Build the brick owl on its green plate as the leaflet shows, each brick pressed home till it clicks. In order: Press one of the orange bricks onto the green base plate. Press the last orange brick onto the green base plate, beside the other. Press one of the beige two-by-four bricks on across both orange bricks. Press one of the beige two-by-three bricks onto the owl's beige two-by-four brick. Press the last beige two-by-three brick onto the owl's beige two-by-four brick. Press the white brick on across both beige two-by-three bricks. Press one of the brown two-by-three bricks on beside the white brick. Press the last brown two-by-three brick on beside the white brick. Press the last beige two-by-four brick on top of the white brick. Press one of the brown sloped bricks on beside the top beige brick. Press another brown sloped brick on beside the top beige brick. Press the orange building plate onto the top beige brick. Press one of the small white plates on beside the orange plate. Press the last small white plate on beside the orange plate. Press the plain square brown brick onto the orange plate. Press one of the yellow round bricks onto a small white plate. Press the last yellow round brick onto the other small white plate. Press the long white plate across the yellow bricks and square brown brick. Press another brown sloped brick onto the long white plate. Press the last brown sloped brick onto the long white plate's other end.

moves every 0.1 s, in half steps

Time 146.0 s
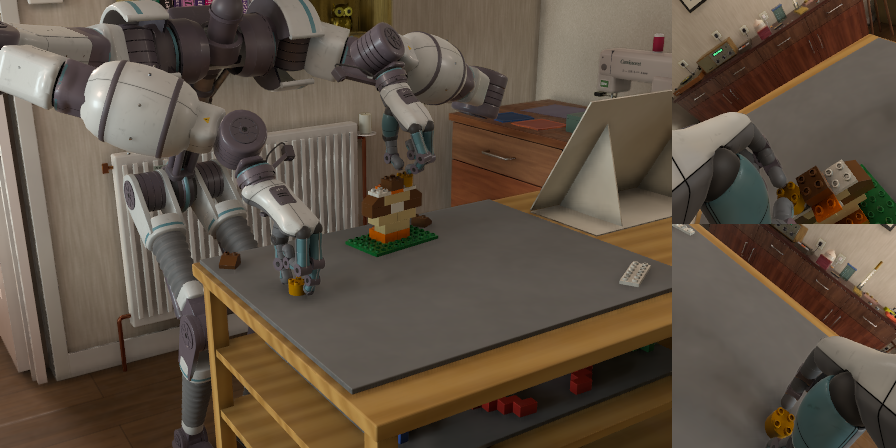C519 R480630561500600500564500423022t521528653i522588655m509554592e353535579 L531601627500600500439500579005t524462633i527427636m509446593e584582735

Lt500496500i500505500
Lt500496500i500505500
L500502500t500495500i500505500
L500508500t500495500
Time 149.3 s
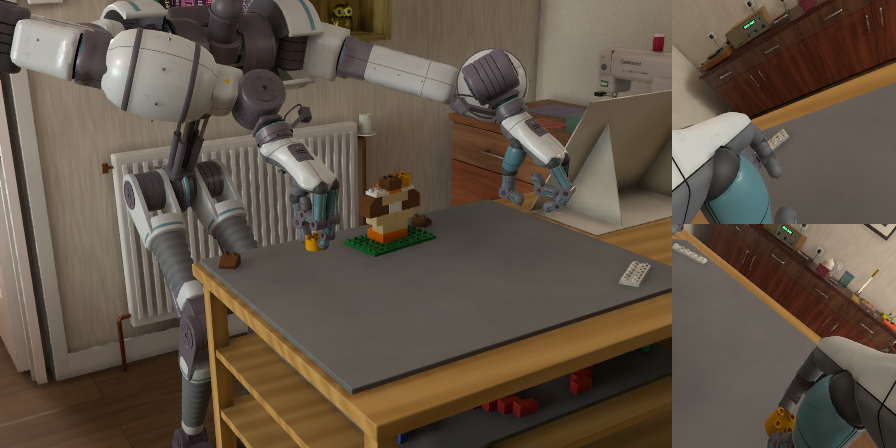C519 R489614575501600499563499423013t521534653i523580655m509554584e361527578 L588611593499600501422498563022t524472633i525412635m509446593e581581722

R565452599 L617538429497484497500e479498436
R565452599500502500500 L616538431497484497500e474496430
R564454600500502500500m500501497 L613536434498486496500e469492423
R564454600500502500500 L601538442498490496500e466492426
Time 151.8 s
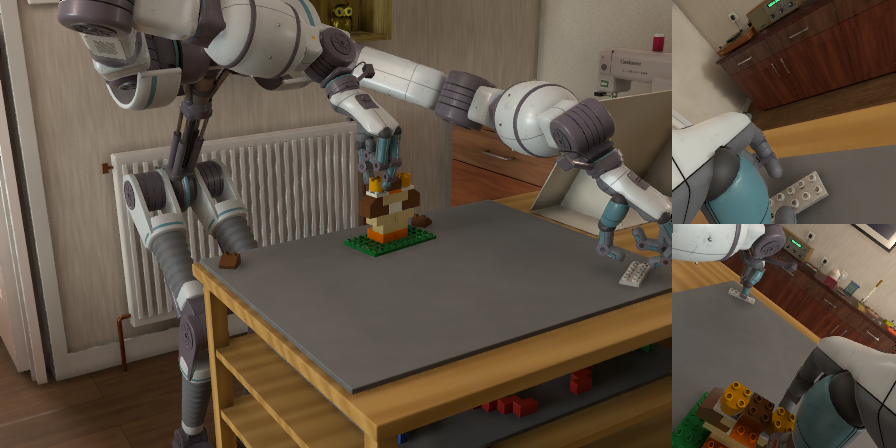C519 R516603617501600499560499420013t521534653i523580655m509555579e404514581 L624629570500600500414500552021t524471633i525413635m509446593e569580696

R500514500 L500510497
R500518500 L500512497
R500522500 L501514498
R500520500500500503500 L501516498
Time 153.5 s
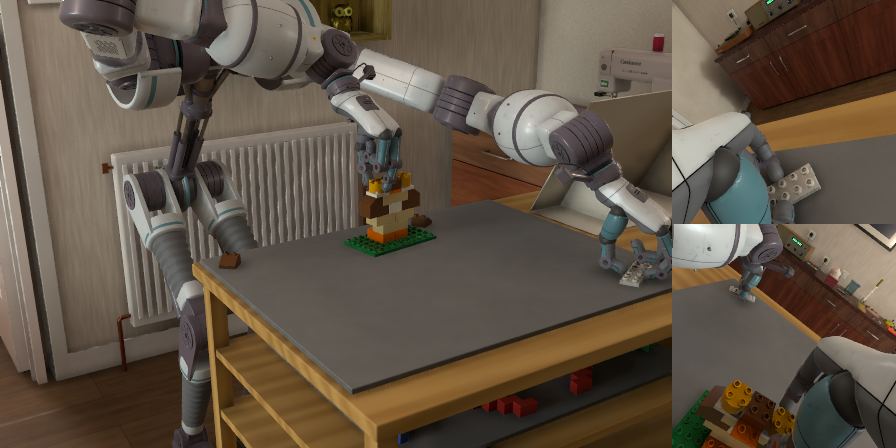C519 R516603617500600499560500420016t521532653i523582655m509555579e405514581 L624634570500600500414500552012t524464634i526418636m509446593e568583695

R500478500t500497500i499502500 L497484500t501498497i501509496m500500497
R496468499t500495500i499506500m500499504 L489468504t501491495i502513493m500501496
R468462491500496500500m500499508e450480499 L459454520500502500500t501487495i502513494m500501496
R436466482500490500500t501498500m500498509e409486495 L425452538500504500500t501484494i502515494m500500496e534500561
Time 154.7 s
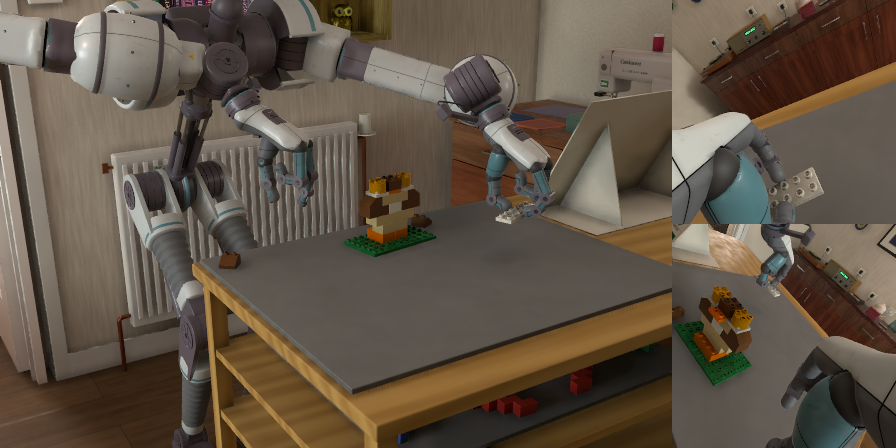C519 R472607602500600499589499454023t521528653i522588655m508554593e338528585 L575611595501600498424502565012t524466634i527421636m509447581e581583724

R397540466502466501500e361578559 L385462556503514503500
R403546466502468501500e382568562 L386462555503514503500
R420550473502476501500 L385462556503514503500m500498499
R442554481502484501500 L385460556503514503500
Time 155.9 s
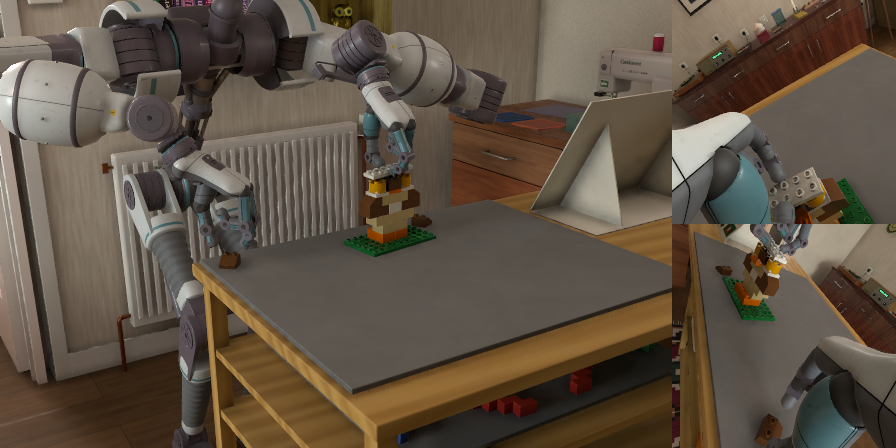C519 R447623594500600500598500478023t521528653i522588655m509554593e309545600 L522599621499600499438501579013t524466634i527421636m509444579e581583723

L500502500
hold
hold
hold
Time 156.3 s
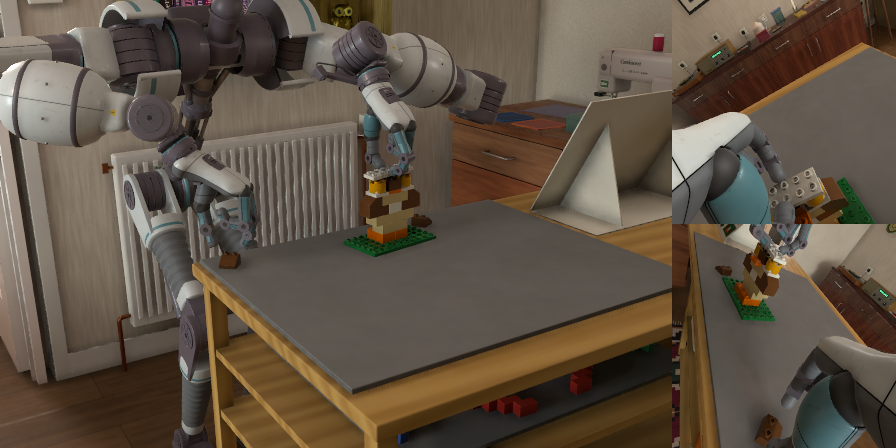C519 R447623594500600500598500478023t521528653i522588655m509554593e309545600 L522599621499600499438500579013t524466634i527421636m509444579e580583723

L503502500497496503500
L504502501496492505500
L503504503495492506500t503485493
L502504501495494503500
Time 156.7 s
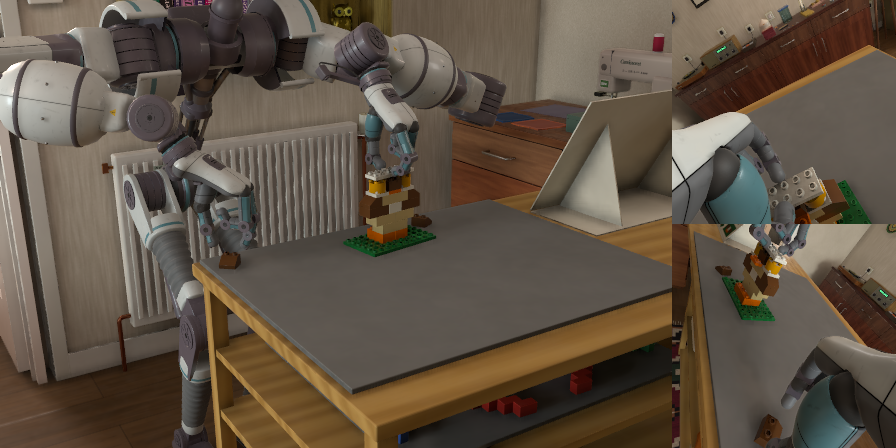C519 R447623594500600500598500478023t521528653i522588655m509554593e309545600 L522600621496600496435500576013t525466634i527421636m509444579e580584725

L502506501496496502500
L500506500
L500506500
L500508500
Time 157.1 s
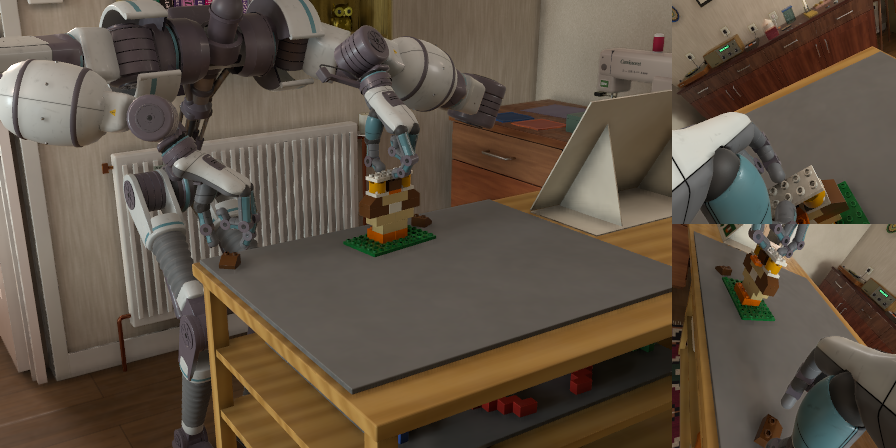C519 R447623594500600500598500478023t521528653i522588655m509554593e309545600 L522601621496600494434501575013t526466634i527421636m509444579e580586726

L500510500
L500514500
L500518500
L500522500
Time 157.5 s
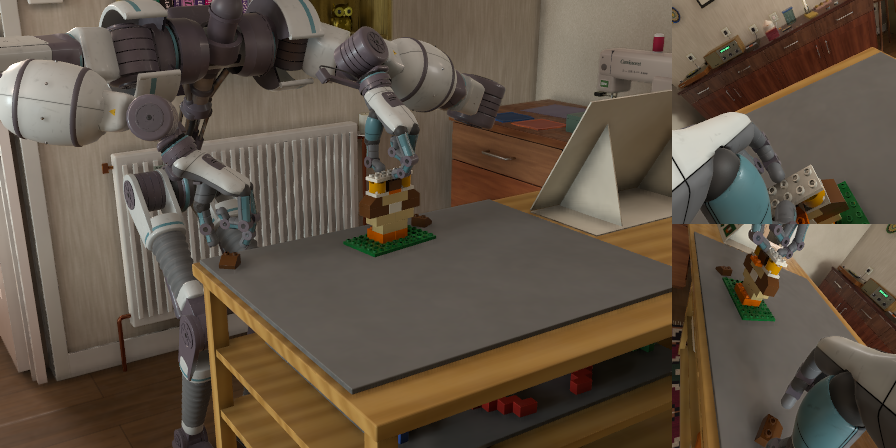C519 R447623594500600500598500478023t521528653i522588655m509554593e309545600 L522601621496600494434502575014t526466633i527420636m509444579e580586726

hold
Lt500485494i502516493
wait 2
L501510498
L501502498
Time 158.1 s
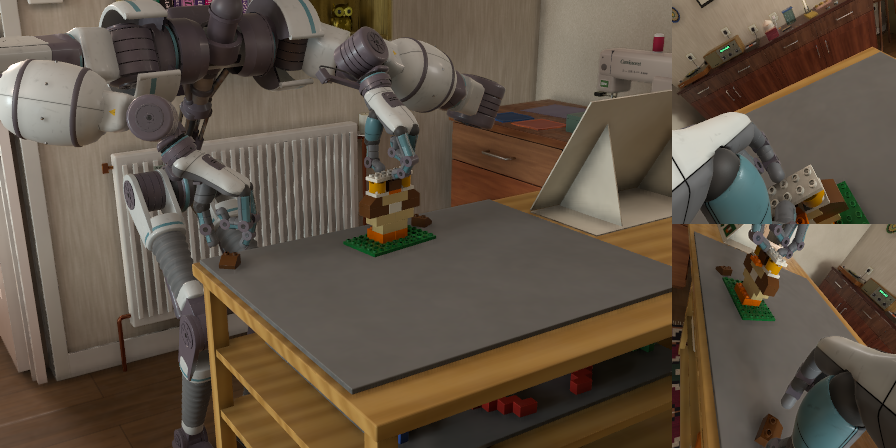C519 R447623594500600500598500478023t521528653i522588655m509554593e309545600 L522601621496600494434502575014t526466633i527420636m509444579e580586726

L501498498
R500500500 L500496500
L499494502
hold
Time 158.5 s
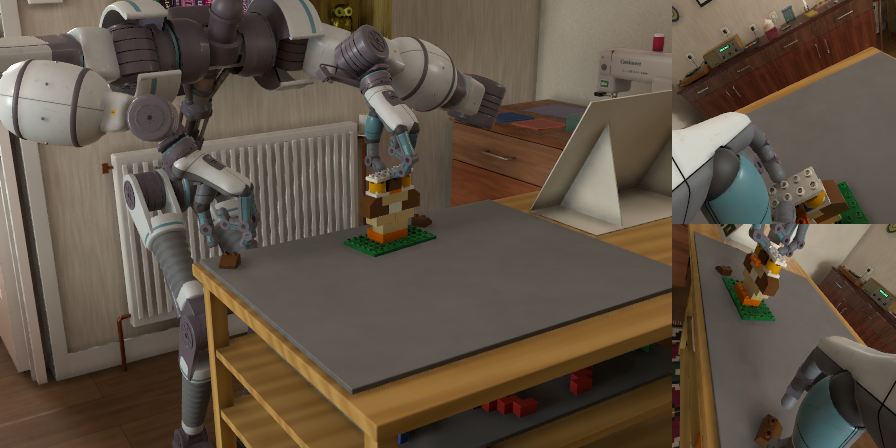C519 R447623594500600500598500478023t522528653i522588655m509554593e309545600 L522600621496600494434501575013t525466634i527420636m509444579e580586725

L500498500
hold
hold
L502500501497502503500
L503500500496504505500
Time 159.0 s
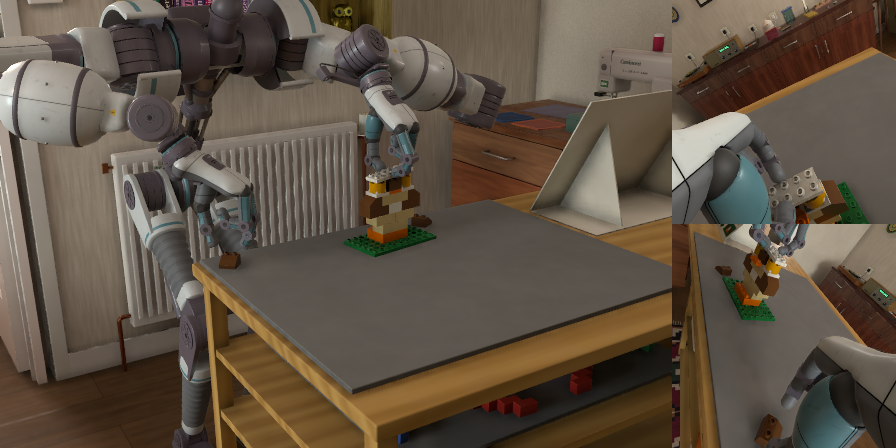C519 R447623594500600500598500478023t522528653i522588655m509554593e309545600 L522600621495600494434501575013t525466634i527421636m509444579e580586726

L504502501495504506500
L502502501493504505500
L500502500
L500502500499502502500e503496508
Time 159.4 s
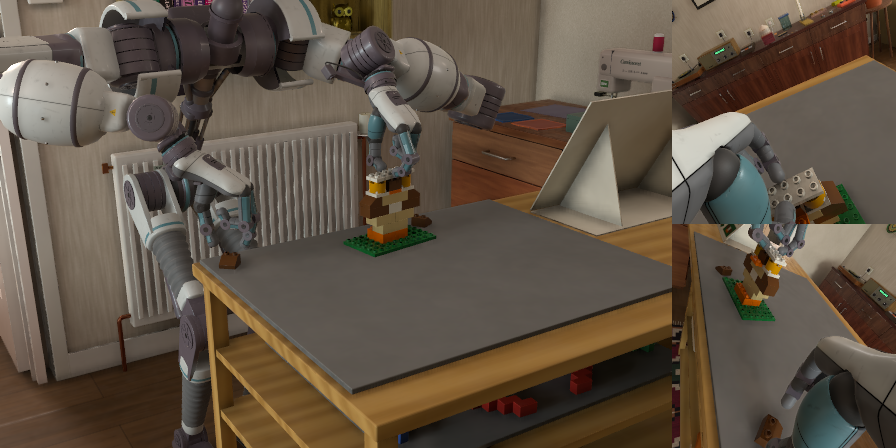C519 R447623594500600500598500478023t521528653i522588655m509554593e309545600 L523601621492599490436502577013t525466634i527421636m509444579e581587730

L500504500
L500508500
L500510500
L502512501
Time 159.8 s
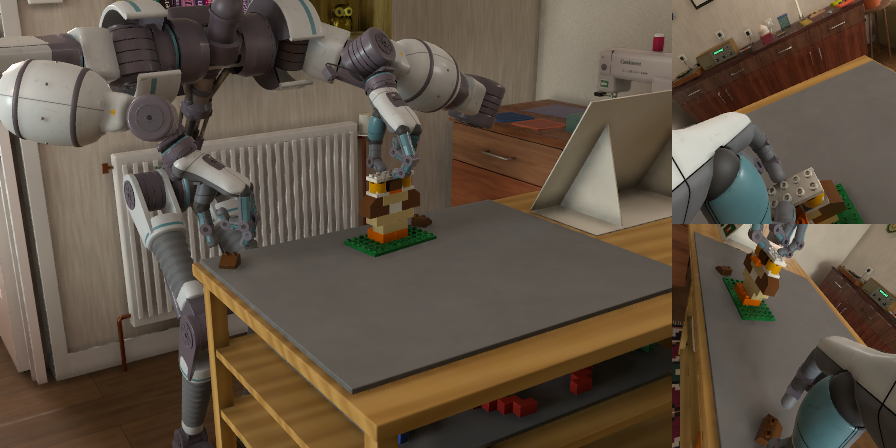C519 R447623594500600500598500478023t522528653i522588655m509554593e309545600 L523601621491599490437502577013t525466634i527420636m509444579e581587731

L500516500
L500520500
hold
hold
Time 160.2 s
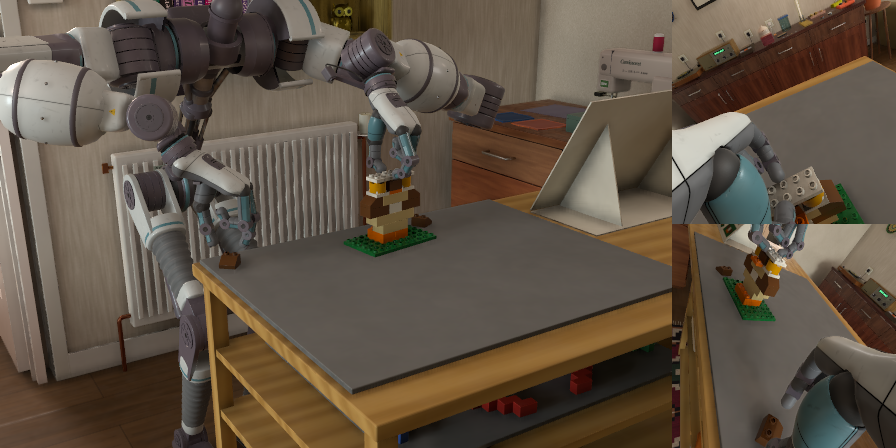C519 R447623594500600500598500478023t521528653i522588655m509554593e309545600 L523602621492599490437502577014t525466633i527420636m509444579e581587731

L501510498t501489496i502512495
L501502498t500496499i500504499
L500500500t500501500i500499500
L502498501
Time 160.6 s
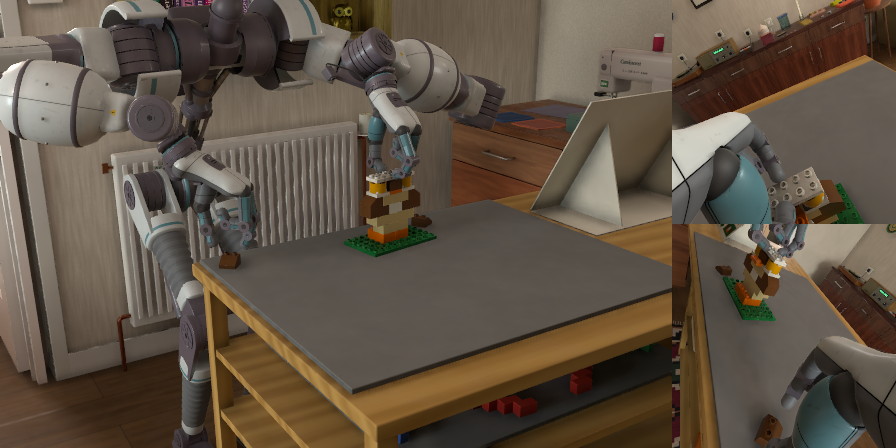C519 R447623594500600500598500478023t521528653i522588655m509554593e309545600 L523601621491599491437502577014t525466634i527420636m509444579e581587730

L503492503503500497500t500501500i500498500
L503484503507500492500t500502500i500498500m500500501
L502482501512500489500t500504500i499495500m500501506
L500484500516500488500t500502500m500500507
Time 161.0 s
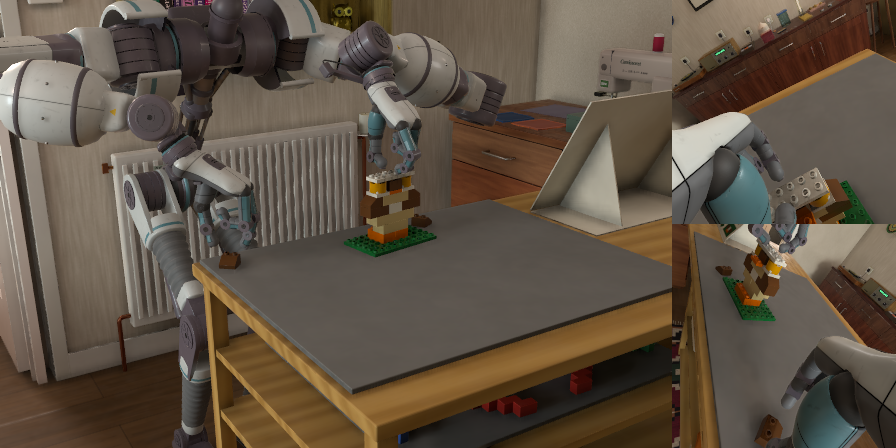C519 R447623594500600500598500478023t522528653i522588655m509554593e309545600 L523599622497600496437501577018t525469633i526416636m509445582e581585727

L500492500511500491500m500500507
L500496500504500495500t499500500m500500507
L499500502501500498500m500501506
L500500500m500501505
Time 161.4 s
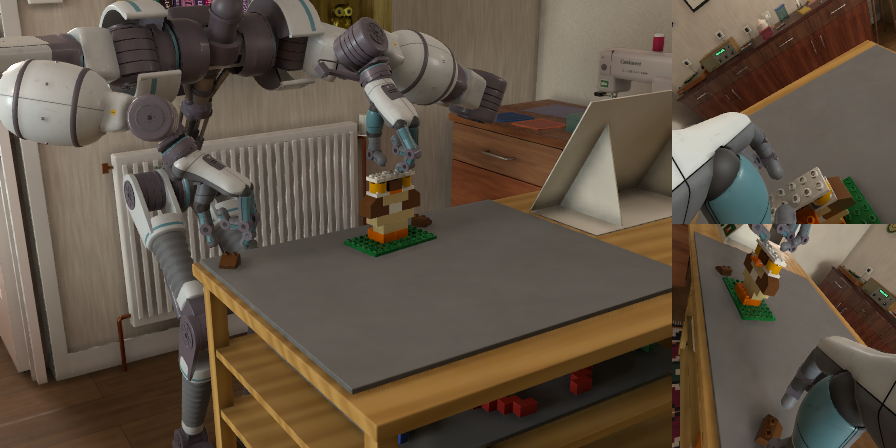C519 R447623594500600500598500478023t522528653i522588655m509554593e309545600 L524598622500600500437500577020t524470633i526414636m509445590e581582723

Lt500498500i500502500m500501503
Lt500495500i500506500
hold
Lt500496500i501506500
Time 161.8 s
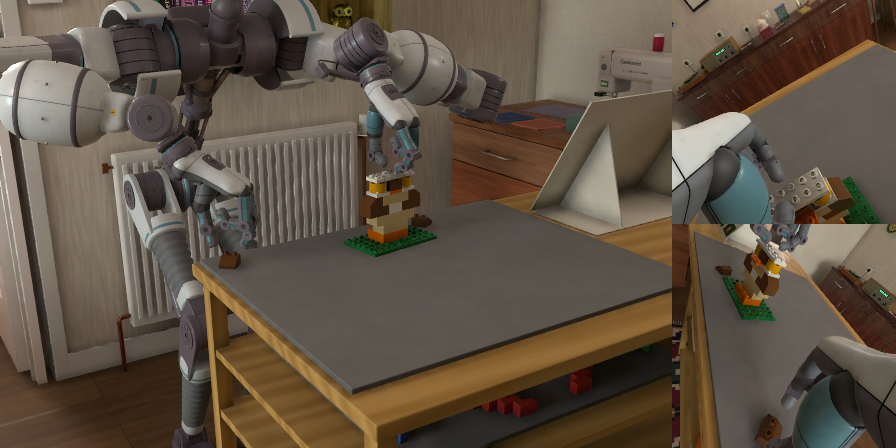C519 R447623594500600500598500478023t521528653i522588655m509554593e309545600 L524598622500600500436500577012t524466633i526420636m509446593e581583723

Li501506500
Li501506500
Lt500498500i501506500
Lt500497500i501506500
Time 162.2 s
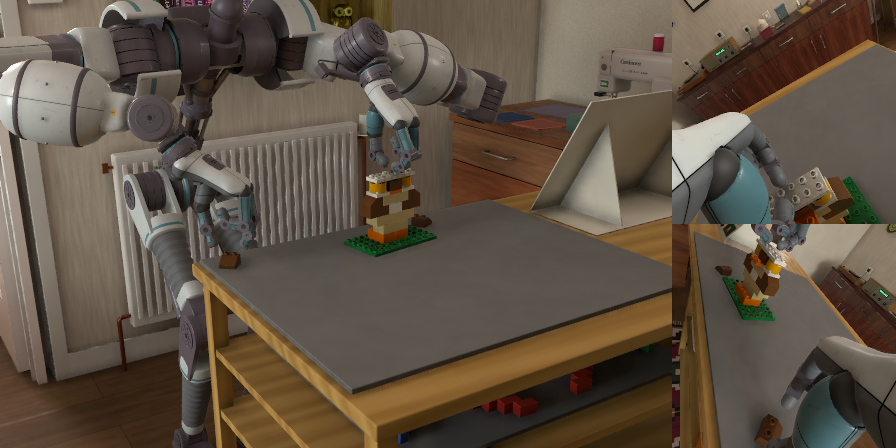C519 R447623594500600500598500478023t521528653i522588655m509554593e309545600 L524598622500600500436500577007t524464634i527426636m509446593e581583723

Lt500496500i500506500
Lt500496500i500506500
Lt500495500i500505500
Lt500495500
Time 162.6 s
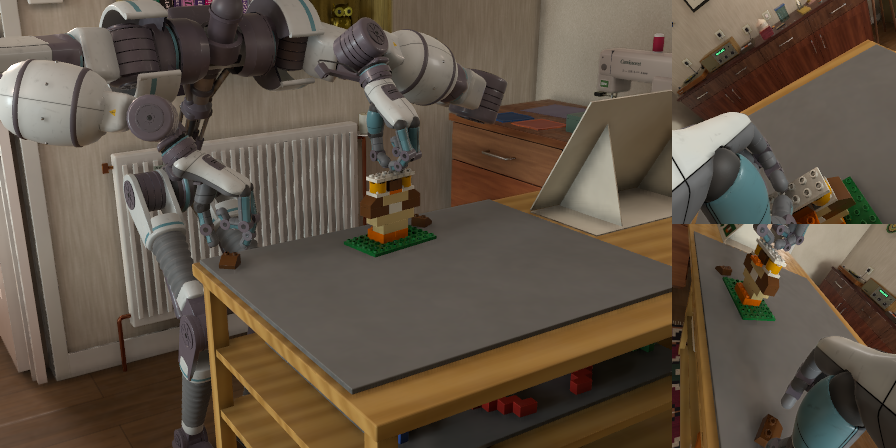C519 R447623594500600500598500478023t521528653i522588655m509554593e309545600 L524598622500600500436500577000t524458634i527434636m509446593e581583723

Lt500495499
Lt500495499
Lt500495500
L500502500t500496500
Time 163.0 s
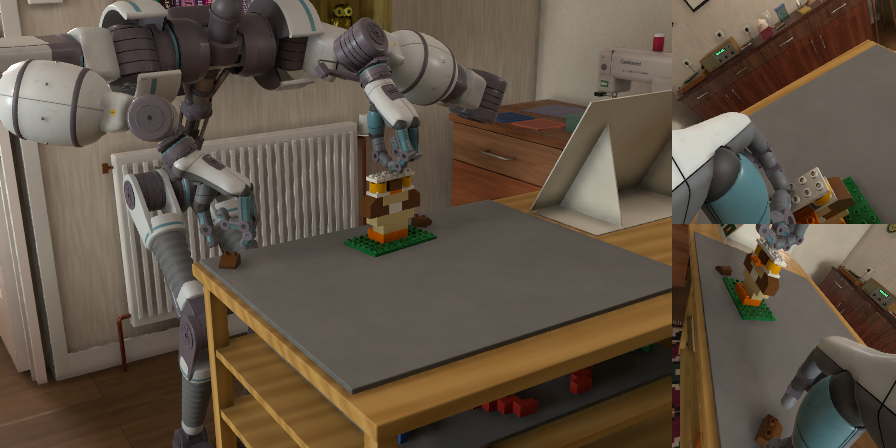C519 R447623594500600500598500478023t522528653i522588655m509554593e309545600 L524598622500600500436500577000t524453633i528434636m509446593e581583723

Lt500496500
Lt500499499i500502498
Lt501499499i501503498m500500497
Lt500499499m500501496
L500502500
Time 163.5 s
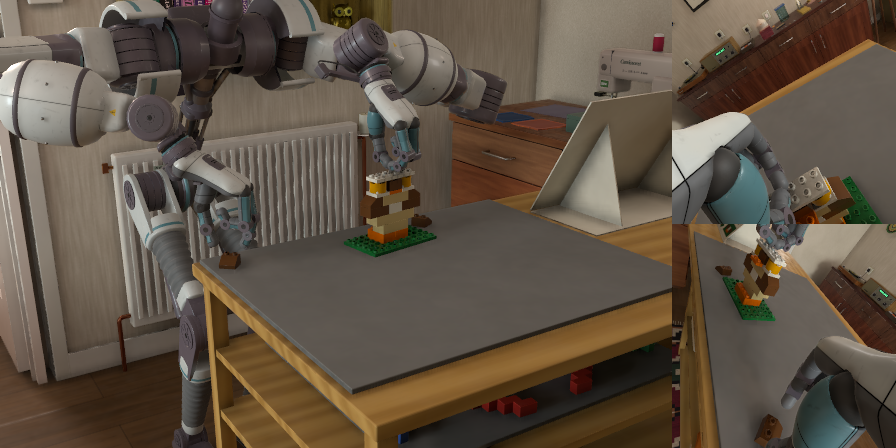C519 R447623594500600500598500478023t521528653i522588655m509554593e309545600 L524598622500600500436500577000t524452633i528435635m509446590e581583723

Lm500500496
Li500502499
hold
L500502500m500500499
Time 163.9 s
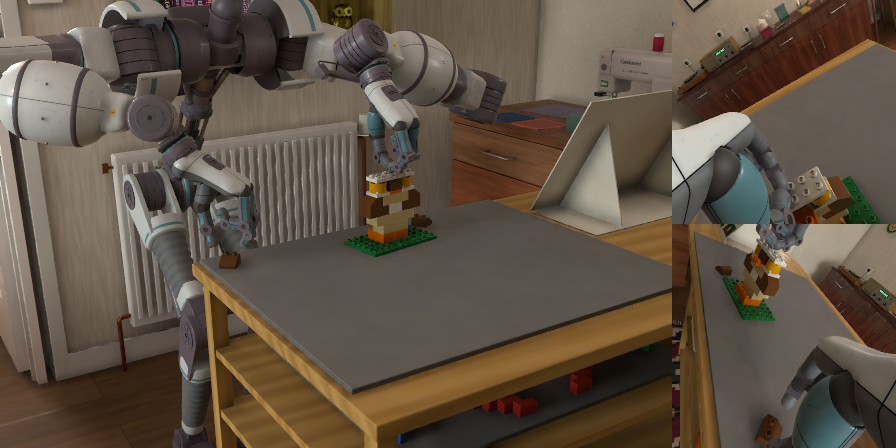C519 R447623594500600500598500478023t521528653i522588655m509554593e309545600 L524598622500600500436500577000t524452633i528435635m509446586e581583723

L500506500
L500512500
L500514500e502500504
L500516500
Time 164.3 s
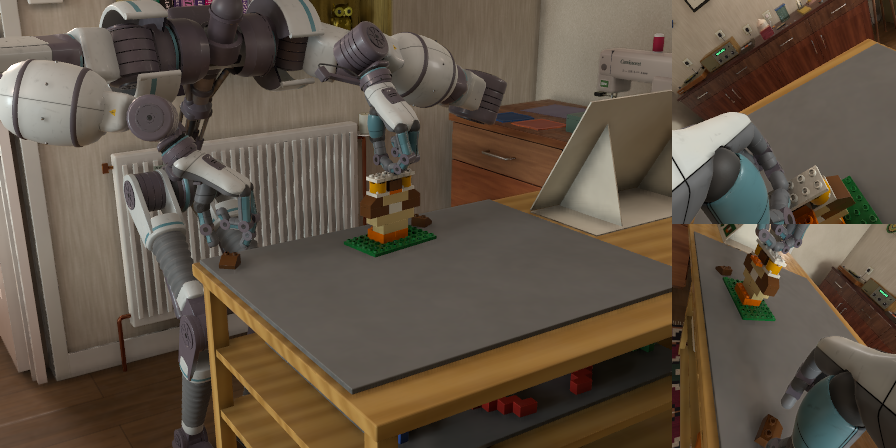C519 R447623594500600500598500478023t522528653i522588655m509554593e309545600 L524600622500600500436500577000t524452633i528435634m509446586e581583724

L499520502i500501500
L499526502t501496498i501503499
L499530502t501491496i501508497m500499499
L499534502t502486494i502513494m500499497
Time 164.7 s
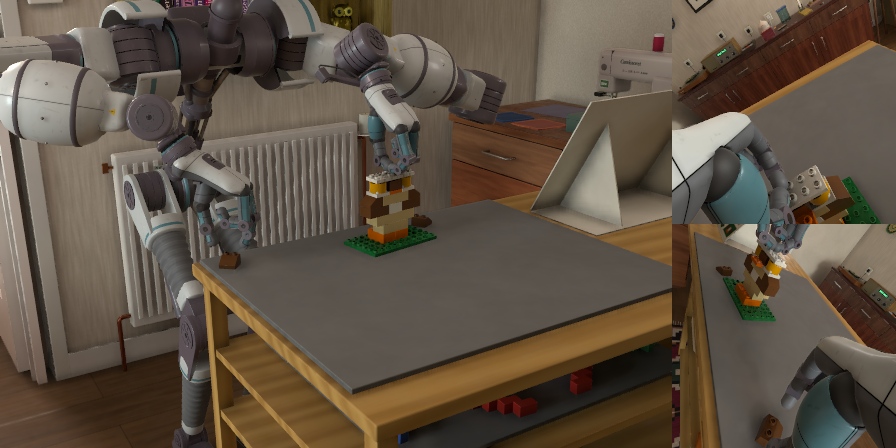C519 R447623594500600500598500478023t521528653i522588655m509554593e309546600 L524600622500600498436501577000t524451631i528436633m509446586e581583724

L499540502t502487494m500500496
L499542502m500500496
L500540500m500500496
L500538500m500499497
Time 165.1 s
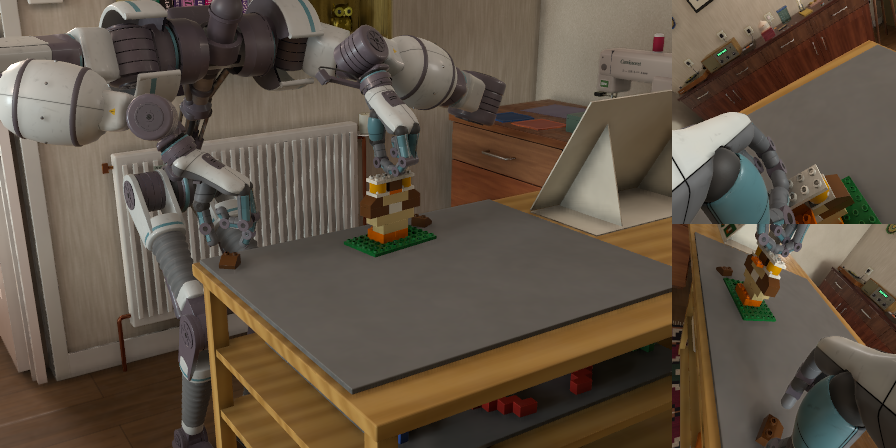C519 R447623594500600500598500478023t521528653i522588655m509554593e309546600 L524601622500600498436502577000t525450631i530437632m509445580e581584725

L500526500
L498514499m500499499
L498506499
L498500499
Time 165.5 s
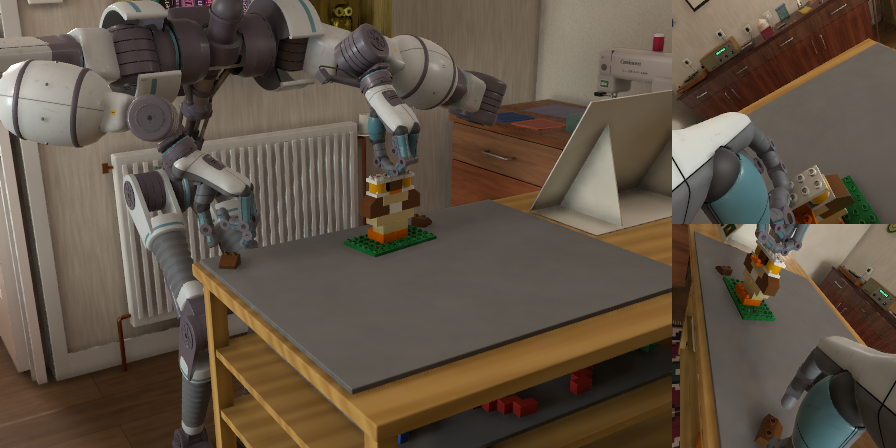C519 R447623594500600500598500478023t522528653i522588655m509554593e309546600 L524601622500600499436500577000t524450632i530437633m509444579e581584724

L499494502
L499490502
hold
Lt502487493
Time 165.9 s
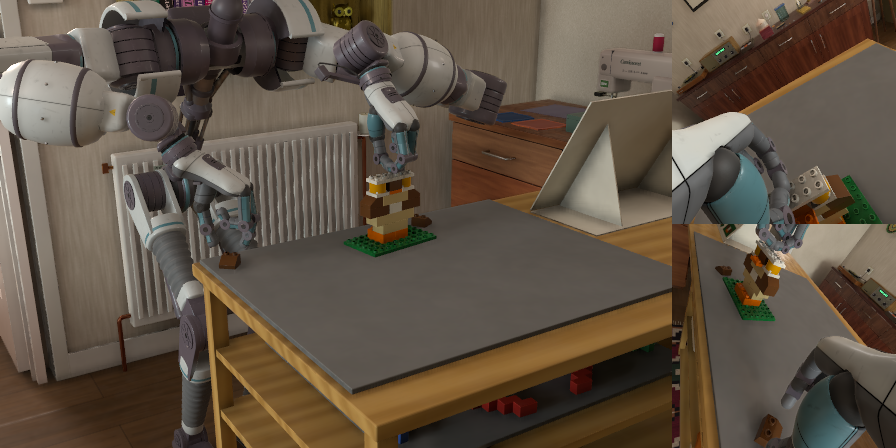C519 R447623594500600500598500478023t522528653i522588655m509554593e309546600 L524599622500600500436500577000t524450632i530437634m509444579e581583723

hold
hold
L503484503t502490495i500509495m500500501e506482502
L509470514500498500500t501502500i499497499m500501506e515456513
L530470545500492500500t500517501i497481501m500501510e526446549
